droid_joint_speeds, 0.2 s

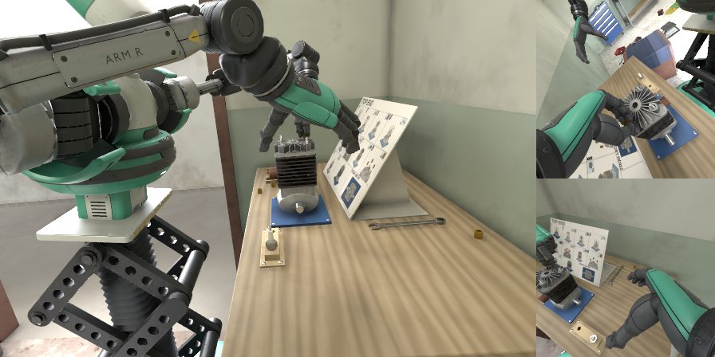R joints 88 92 -65 128 108 -53 39, 419 -205 251, -8 57 -82, 99 15 1, 96, tips 15 -17 120, 21 111 121, 4 111 122, -13 112 119, -28 109 99. L joints 111 55 -93 101 128 -74 -53, 449 129 211, 0 1 -100, 11 99 1, 3, tips 19 -39 123, 24 -55 123, 6 -58 125, -10 -42 57, -22 -41 51. Torso joints 248. Base. Camera 374 -680 347, -4 95 -30, 100 1 -9

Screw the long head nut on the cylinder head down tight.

[0.00, 0.02, 0.00, 0.01, 0.01, 0.00, -0.01, 0.00, 0.000, 0.000, 0.000, 0.000, 0.000, 0.000, 0.000, 0.000, 0.000, 0.000, 0.000, 0.000, 0.000, 0.000, 0.000, -0.28, -0.73, 0.28, -0.88, 0.26, -1.31, -1.79, 1.00, -0.003, -0.009, -0.005, 0.000, 0.000, 0.000, -0.001, 0.009, -0.004, 0.000, 0.000, 0.000, 0.000, 0.000, 0.000, 0.000, 0.000, 0.000, 0.00]
